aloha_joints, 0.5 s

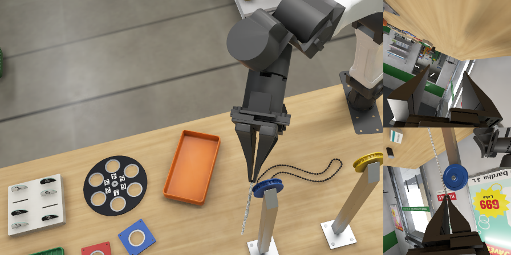R joints 36 13 59 49 56 -16, 384 43 1206, 25 87 -42, -96 29 4, 4. L joints -9 -75 164 26 80 9, 272 297 959, 91 -3 -41, -6 98 -21, 75. Camera 428 311 1805, 7 -51 -85, -99 3 -10
[-0.157, -1.304, 2.857, 0.451, 1.395, 0.151, 1.00, 0.635, 0.231, 1.021, 0.852, 0.984, -0.278, 0.05]

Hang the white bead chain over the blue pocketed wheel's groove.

[-0.157, -1.304, 2.857, 0.451, 1.395, 0.151, 1.00, 0.666, 0.066, 1.219, 0.809, 1.012, -0.260, 0.05]
